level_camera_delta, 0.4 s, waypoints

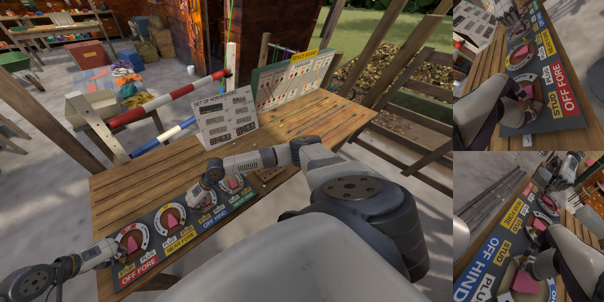R -119 662 256, 0 100 0, -85 0 -53, 2, tips 14 35 124, 16 59 125, 7 44 64, -10 41 57, -22 41 52. L -387 663 73, -1 100 0, -64 -1 -76, 2, tips 16 -35 124, 16 -60 125, 7 -45 63, -10 -41 56, -22 -42 51. Base. Camera 1574, 0 75 66, 100 0 0

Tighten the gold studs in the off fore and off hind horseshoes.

R501501498501593500498t503509497i501491497m500500500r500500500l500500500 L502500499500594499498t501487496i502514495m500500500r500498499l500500500 B500500500
